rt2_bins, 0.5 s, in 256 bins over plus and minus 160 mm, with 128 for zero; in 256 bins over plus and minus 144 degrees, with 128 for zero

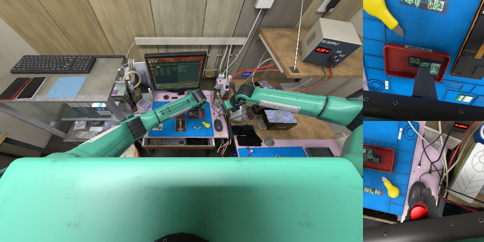R 560 -277 138, 24 10 -97, 37 -93 0, 6. L 604 -93 47, 20 1 -98, -2 100 1, 0. Base. Head 0 60. Camera 123 -3 766, 49 0 -87, 0 -100 0

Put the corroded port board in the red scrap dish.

0 128 128 128 128 128 128 255 60 113 123 128 122 127 255 128 128 128 128 128
